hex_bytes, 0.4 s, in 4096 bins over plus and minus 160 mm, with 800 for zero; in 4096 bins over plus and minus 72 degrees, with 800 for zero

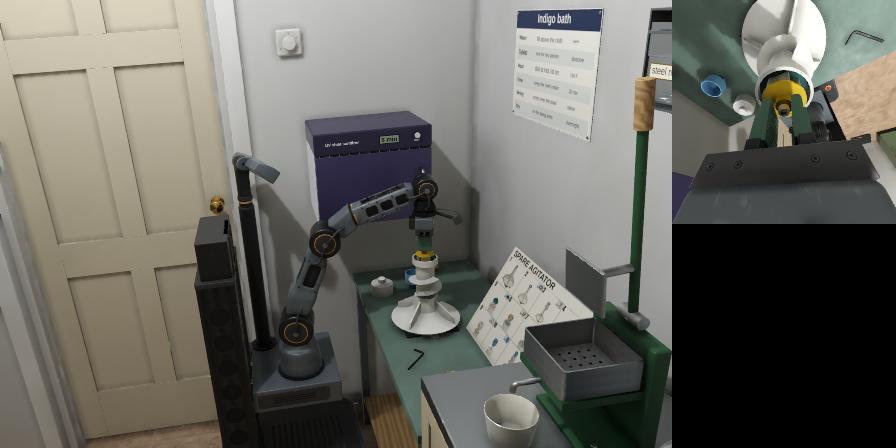R 231 693 1569, 0 100 0, -20 0 -98, 20. Base. Camera 963, -2 36 93, 100 6 0

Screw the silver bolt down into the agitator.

800800800800800800FFF800800800
